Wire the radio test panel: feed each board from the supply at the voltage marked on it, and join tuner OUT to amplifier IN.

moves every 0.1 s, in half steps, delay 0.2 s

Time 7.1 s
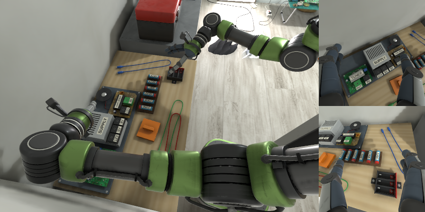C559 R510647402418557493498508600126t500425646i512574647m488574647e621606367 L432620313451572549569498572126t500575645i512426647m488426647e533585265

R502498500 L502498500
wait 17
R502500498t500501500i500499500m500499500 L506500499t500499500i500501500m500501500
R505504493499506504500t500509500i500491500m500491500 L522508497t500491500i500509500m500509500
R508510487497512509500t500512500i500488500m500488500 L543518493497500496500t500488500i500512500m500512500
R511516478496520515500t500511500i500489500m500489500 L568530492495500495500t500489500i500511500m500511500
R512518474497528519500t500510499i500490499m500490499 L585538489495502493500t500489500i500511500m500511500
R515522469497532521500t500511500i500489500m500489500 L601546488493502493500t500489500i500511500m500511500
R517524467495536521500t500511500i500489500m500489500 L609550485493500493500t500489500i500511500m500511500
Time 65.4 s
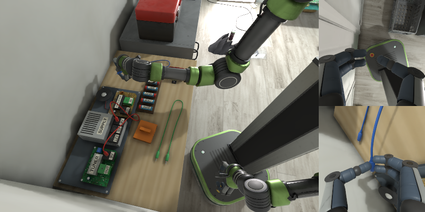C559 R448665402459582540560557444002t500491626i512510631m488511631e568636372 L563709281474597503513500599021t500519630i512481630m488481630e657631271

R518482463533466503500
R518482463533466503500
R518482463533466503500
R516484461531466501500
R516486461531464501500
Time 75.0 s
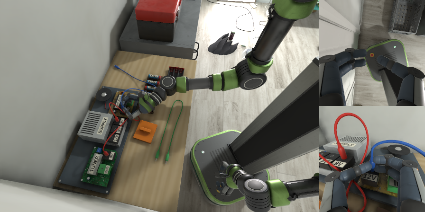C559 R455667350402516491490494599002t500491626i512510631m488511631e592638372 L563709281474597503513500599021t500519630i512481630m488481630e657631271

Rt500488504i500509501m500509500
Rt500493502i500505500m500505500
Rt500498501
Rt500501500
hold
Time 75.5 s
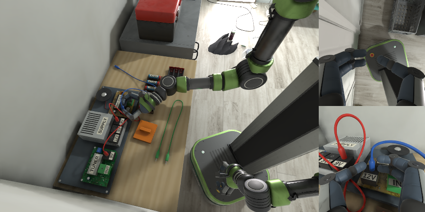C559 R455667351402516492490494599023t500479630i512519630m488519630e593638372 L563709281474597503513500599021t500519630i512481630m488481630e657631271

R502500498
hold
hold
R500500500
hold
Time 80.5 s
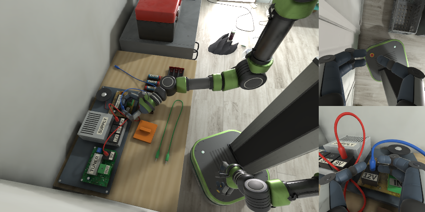C559 R455667350402516491490494599022t500480630i512519630m488519630e592638372 L563709281474597503513500599021t500519630i512481630m488481630e657631271

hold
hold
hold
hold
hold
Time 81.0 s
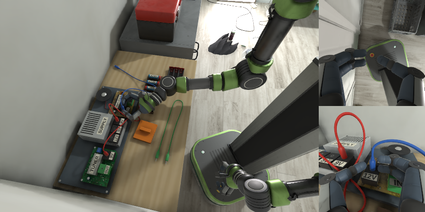C559 R455667350402516491490494599022t500480630i512519630m488519630e592638372 L563709281474597503513500599021t500519630i512481630m488481630e657631271

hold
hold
R514496502
R531494501
R550490498
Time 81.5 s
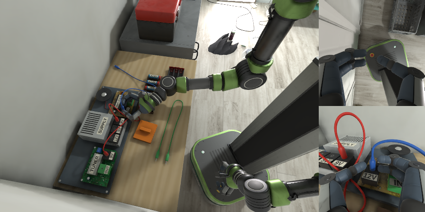C559 R455667350402516491490494599022t500480630i512519630m488519630e593638372 L563709281474597503513500599021t500519630i512481630m488481630e657631271

R562484492498500500500
R567480486491502497500
R558476485483506495500
R537474490472512492500
R514474500466516491500
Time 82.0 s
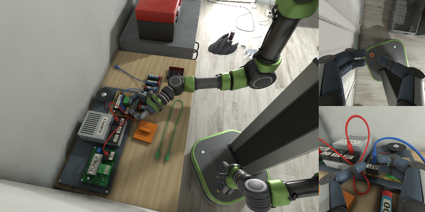C559 R466665349402517492491497600022t500480630i512519630m488519630e605636372 L563709281474597503513500599021t500519630i512481630m488481630e657631271

R495468509462522492500
R485462519463526494500
R477456524465530495500
R474454528467530495500m500500501
R475454532467532497500
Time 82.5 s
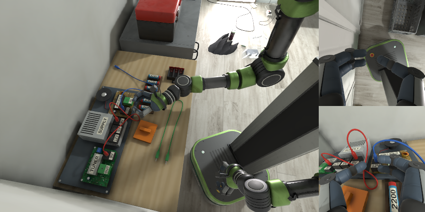C559 R468659350402521500504520598022t500480630i512519630m488519630e608636374 L563709281474597503513500599021t500519630i512481630m488481630e657631271

R475454536467534497500
R476458538467534499500
R476460540467534499500
R476464542467534499500
R476466544468534501500
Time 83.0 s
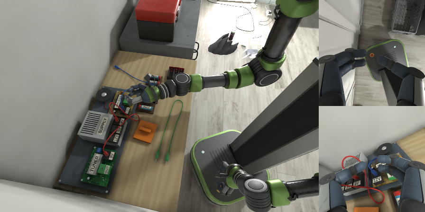C559 R462649357405527517528543586022t500480630i512519630m488519631e606636374 L563709281474597503513500599021t500519630i512481630m488481630e657631271

R478472544470534501500
R479476546470534501500
R481480547468534501500
R481484547468534503500
R483486547468536505500
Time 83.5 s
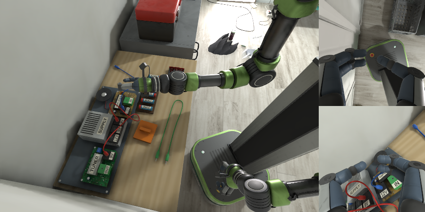C559 R457643367412534533547561564022t500480630i512519630m488519631e600637374 L563709281474597503513500599021t500519630i512481630m488481630e657631271

R483490547470536505500
R483494547470534505500
R483498549468534505500
R485500549468534505500
R485502547468534505500
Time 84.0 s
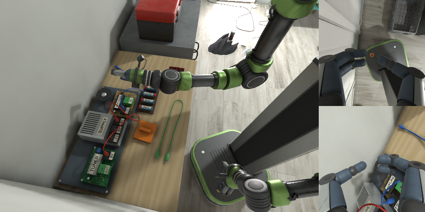C559 R453641378421541546558574533022t500480630i512519630m488519631e592638373 L563709281474597503513500599021t500519630i512481630m488481630e657631271

R487506545468534505500
R485506545469534507500
R485510545469534507500
R484512543469534507500
R484514541468534505500
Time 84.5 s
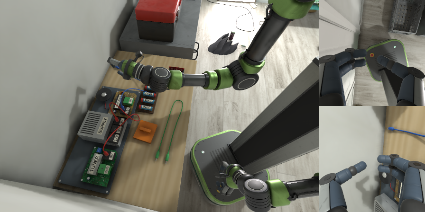C559 R449642389434552554559581496022t500480630i512519630m488519631e580638371 L563709281474597503513500599021t500519630i512481630m488481630e657631271

R484514541468534505500
R486516541468534505500
R486520541468534505500
R486520539469534507500
R486520539469534507500
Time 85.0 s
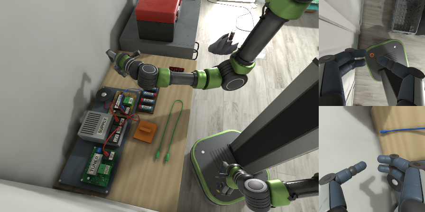C559 R446646398444561556551578465022t500480630i512519630m488519631e571637370 L563709281474597503513500599021t500519630i512481630m488481630e657631271

R486522539468534505500
R485524537468532505500
R485524537468532505500
R487524534468534505500
R489524534468534505500
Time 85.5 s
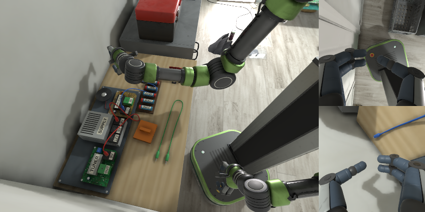C559 R443651406455572553535568436022t500480630i512519630m488519631e559634370 L563709281474597503513500599021t500519630i512481630m488481630e657631271

R489524534468534505500
R491524534470536503500
R491524534470536503500
R493524531470536503500
R495524531470536505500
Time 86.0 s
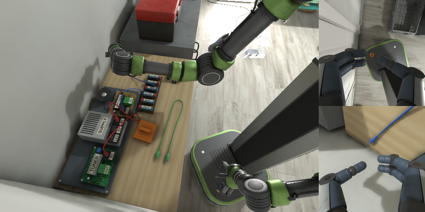C559 R440658414466584543511549414022t500480630i512519630m488519631e545628373 L563709281474597503513500599021t500519630i512481630m488481630e657631271

R495524531470536505500
R496524529470536505500
R496524527470536503500
R498524525470536503500
R499524522472536502500
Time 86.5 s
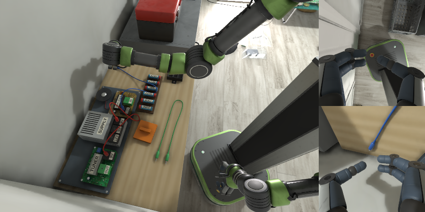C559 R438664420473591533488531406022t500480630i512519630m488519631e537624377 L563709281474597503513500599021t500519630i512481630m488481630e657631271

R501526520472536502500
R500526516470536505500
R500526514470534505500
R500522510474532504500
R501520506478528501500
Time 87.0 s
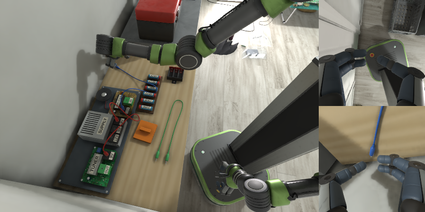C559 R437671425478596517459507409022t500480630i512519630m488519631e526615384 L563709281474597503513500599021t500519630i512481630m488481630e657631271

R502514502482522503500
R502510502486516502500
R502506500492510501500
hold
hold
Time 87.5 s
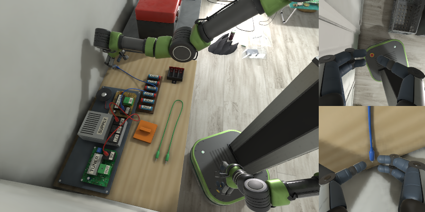C559 R437675426479597507444494418022t500480630i512519630m488519631e523612387 L563709281474597503513500599021t500519630i512481630m488481630e657631271

hold
hold
hold
R504496499
hold
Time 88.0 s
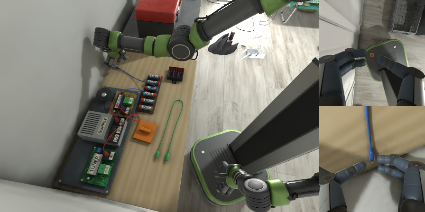C559 R437675426479598506442493419022t500480630i512519630m488519631e522611388 L563709281474597503513500599021t500519630i512481630m488481630e657631271

hold
hold
R502496498
hold
R503502495
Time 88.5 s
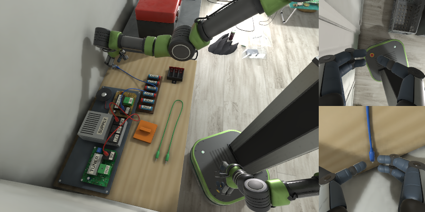C559 R437675426479598506442493419022t500480630i512519630m488519631e522611388 L563709281474597503513500599021t500519630i512481630m488481630e657631271

R505506495
R507510493
R505510493
R505510493
R505510493
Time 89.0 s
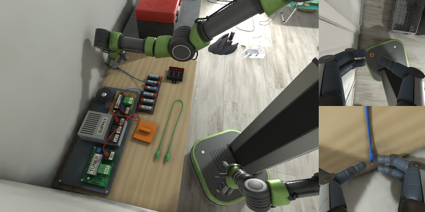C559 R438676426479598506442493419022t500480630i512519630m488519631e523611388 L563709281474597503513500599021t500519630i512481630m488481630e657631271

R505510495
R504512497
R504512497
R504510497
R504508497
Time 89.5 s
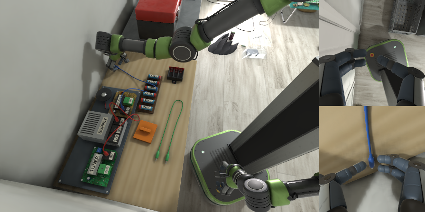C559 R438679425479598506442493419022t500480630i512519630m488519631e523612387 L563709281474597503513500599021t500519630i512481630m488481630e657631271

R502508500
R502506500
hold
Ri500499500
hold
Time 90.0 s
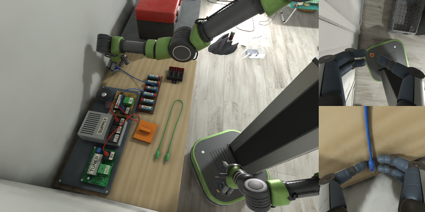C559 R438681425479598506442493419021t500481629i512519630m488519631e523611387 L563709281474597503513500599021t500519630i512481630m488481630e657631271

hold
Rt500504500i500496500m500495499
Ri500496500
Rt500505501i500496501m500495500
Rt500504500i500496500m500495500
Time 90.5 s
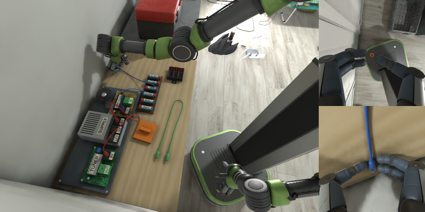C559 R438682425479598506442493419017t500482629i512517630m488517631e523611387 L563709281474597503513500599021t500519630i512481630m488481630e657631271

Rt500504500i500495500m500495500
Rt500505500i500495500m500495500
Ri500495500m500498500
Rt500499500i500500499
Rt500510493i500492495m500491495
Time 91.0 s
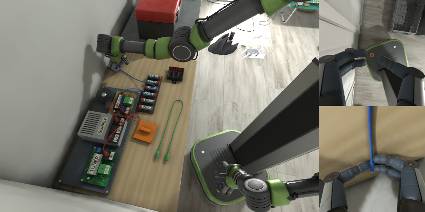C559 R438682425479598506442493419007t500488629i512512631m488512631e523611387 L563709281474597503513500599021t500519630i512481630m488481630e657631271

R502500500500502500500t500518487i500486491m500484491
Rt500522482i500482489m500481488
R502498500t500519484
Rt500518486
hold
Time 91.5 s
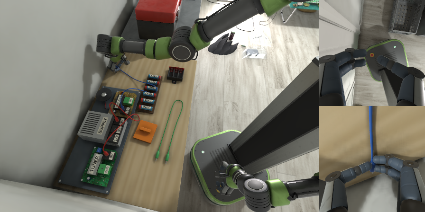C559 R438682425479598506441493419002t500492627i512510630m488511632e523611387 L563709281474597503513500599021t500519630i512481630m488481630e657631271

hold
hold
hold
hold
hold
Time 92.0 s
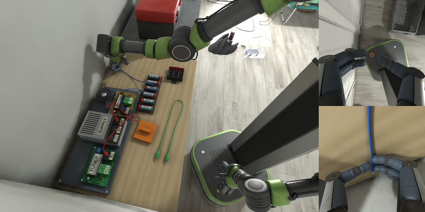C559 R438682425479598506441493419002t500492627i512510630m488512632e522611387 L563709281474597503513500599021t500519630i512481630m488481630e657631271

hold
hold
hold
hold
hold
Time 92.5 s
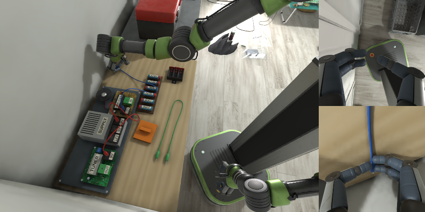C559 R438682425479598506441493419002t500492627i512510630m488512632e522611387 L563709281474597503513500599021t500519630i512481630m488481630e657631271

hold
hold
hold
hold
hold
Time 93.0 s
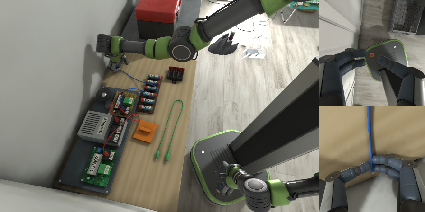C559 R438682425479598506441493419002t500492627i512510630m488512632e522611387 L563709281474597503513500599021t500519630i512481630m488481630e657631271

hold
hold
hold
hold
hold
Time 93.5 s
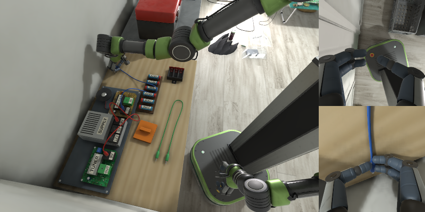C559 R438682425479598506441493419002t500492627i512510630m488512632e522611387 L563709281474597503513500599021t500519630i512481630m488481630e657631271

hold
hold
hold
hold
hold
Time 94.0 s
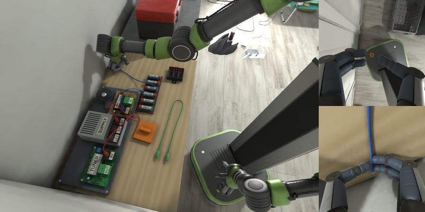C559 R438682425479598506441493419002t500492627i512510630m488512632e522611387 L563709281474597503513500599021t500519630i512481630m488481630e657631271

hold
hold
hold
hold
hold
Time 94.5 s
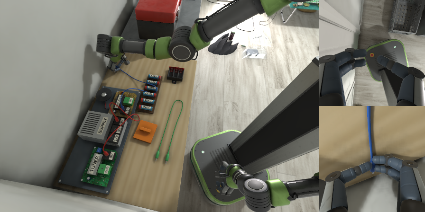C559 R438682425479598506441493419002t500492627i512510630m488512632e522611387 L563709281474597503513500599021t500519630i512481630m488481630e657631271

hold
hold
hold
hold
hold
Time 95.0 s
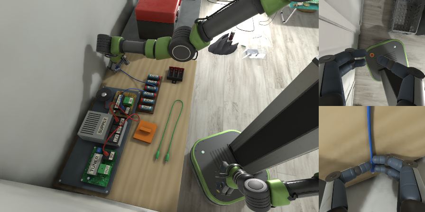C559 R438682425479598506441493419002t500492627i512510630m488512632e522611387 L563709281474597503513500599021t500519630i512481630m488481630e657631271

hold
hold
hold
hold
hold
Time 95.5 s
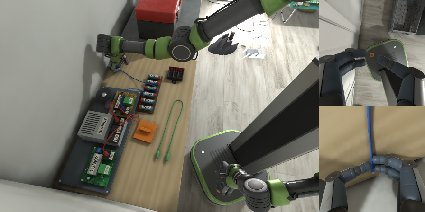C559 R438682425479598506441493419002t500492627i512510630m488512632e522611387 L563709281474597503513500599021t500519630i512481630m488481630e657631271

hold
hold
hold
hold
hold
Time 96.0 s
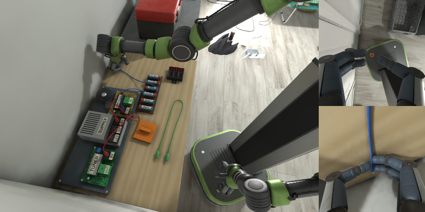C559 R438682425479598506441493419002t500492627i512510630m488512632e522611387 L563709281474597503513500599021t500519630i512481630m488481630e657631271

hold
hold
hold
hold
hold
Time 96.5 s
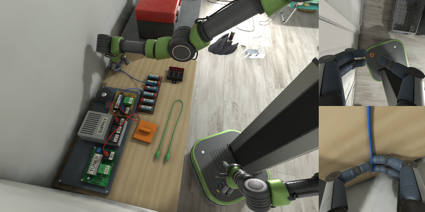C559 R438682425479598506441493419002t500492627i512510630m488512632e522611387 L563709281474597503513500599021t500519630i512481630m488481630e657631271

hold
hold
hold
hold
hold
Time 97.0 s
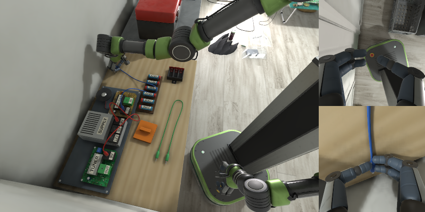C559 R438682425479598506441493419002t500492627i512510630m488512632e522611387 L563709281474597503513500599021t500519630i512481630m488481630e657631271

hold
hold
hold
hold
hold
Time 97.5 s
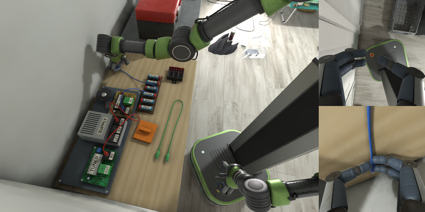C559 R438682425479598506441493419002t500492627i512510630m488512632e522611387 L563709281474597503513500599021t500519630i512481630m488481630e657631271

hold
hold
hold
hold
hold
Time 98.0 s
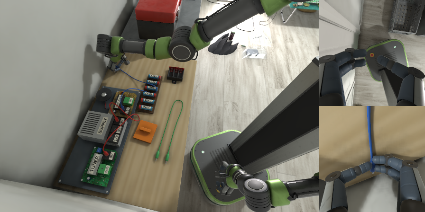C559 R438682425479598506441493419002t500492627i512510630m488512632e522611387 L563709281474597503513500599021t500519630i512481630m488481630e657631271

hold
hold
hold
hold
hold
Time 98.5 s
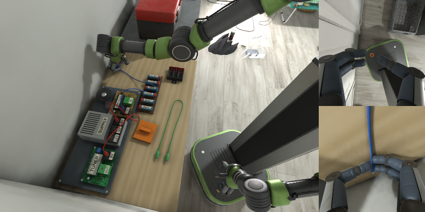C559 R438682425479598506441493419002t500492627i512510630m488512632e522611387 L563709281474597503513500599021t500519630i512481630m488481630e657631271

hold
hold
R502492500
R502484500
R502472500
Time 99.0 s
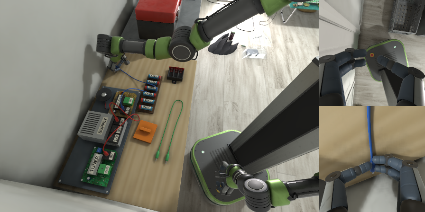C559 R438682425479598506441493419002t500492627i512510630m488512632e522611387 L563709281474597503513500599021t500519630i512481630m488481630e657631271

R502462498502498502500
R503462495510494500500
R505468491520488501500
R508472489530484499500
R510470486536480498500
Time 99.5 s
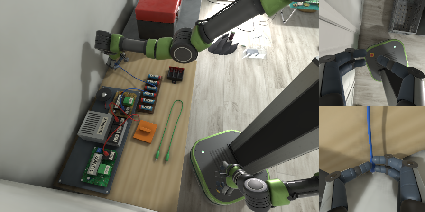C559 R438675424478597511444497417002t500492627i512510630m488512632e525614385 L563709281474597503513500599021t500519630i512481630m488481630e657631271

R511470482538478498500
R513470478540478500500
R514470475540478500500
R518472473542478499500
R520474471542476498500
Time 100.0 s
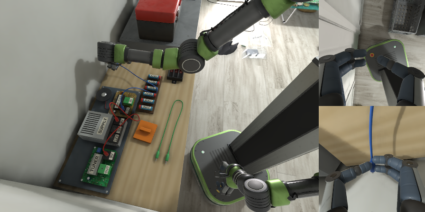C559 R440670422476592532456519412002t500492627i512510630m488512632e531619379 L563709281474597503513500599021t500519630i512481630m488481630e657631271

R519476469540476498500
R521474468540476500500
R521474466540476500500
R525476466540476500500
R525476466540476500500
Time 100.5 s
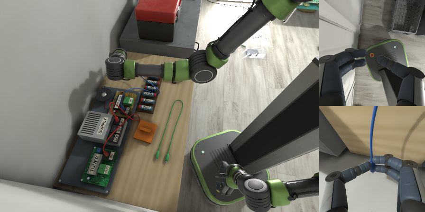C559 R444664416469579553472546416002t500492627i512510630m488512632e541626372 L563709281474597503513500599021t500519630i512481630m488481630e657631271

R525476466540476500500
R525476466540476500500
R527476463540476500500
R529478465538474498500
R529478463538474498500
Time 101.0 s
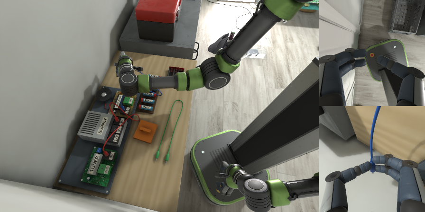C559 R449658408457558569488572432002t500492627i512510630m488512632e556633368 L563709281474597503513500599021t500519630i512481630m488481630e657631271

R529478465538474500500
R529478463538474500500
R529480463538474500500
R531480463538474498500
R530480461538472498500
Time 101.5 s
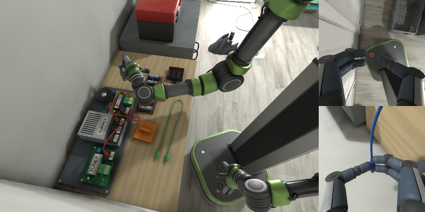C559 R454653401445540573499588452002t500492627i512510630m488512632e568636368 L563709281474597503513500599021t500519630i512481630m488481630e657631271

R532480461538472498500
R532482459538472498500
R532482459538472498500
R532482457538474498500
R532482457538474498500
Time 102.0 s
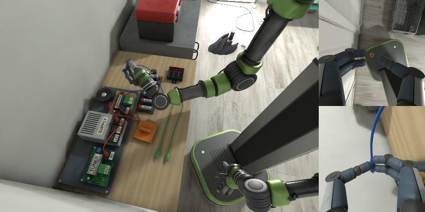C559 R460649392431520569508598480002t500492627i512510630m488512632e581638370 L563709281474597503513500599021t500519630i512481630m488481630e657631271

R529482455538474498500
R529480453540472498500
R529480451540474500500
R527480451540474500500
R525478450538476500500
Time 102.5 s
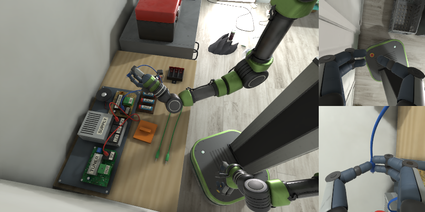C559 R467644380417501556511598514002t500492627i512510630m488512632e595638374 L563709281474597503513500599021t500519630i512481630m488481630e657631271

R522478448540476500500
R522476446540476500500
R520476446541476502500
R516478445541478502500
R511480444543480501500
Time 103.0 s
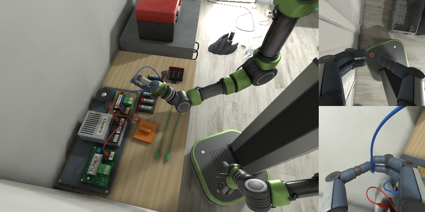C559 R471639368408487538506589545002t500492627i512510630m488512632e603637376 L563709281474597503513500599021t500519630i512481630m488481630e657631271

R509482442542480499500
R507486440542480498500
R505488439542482498500
R500494437544482497500
R494496436544484495500
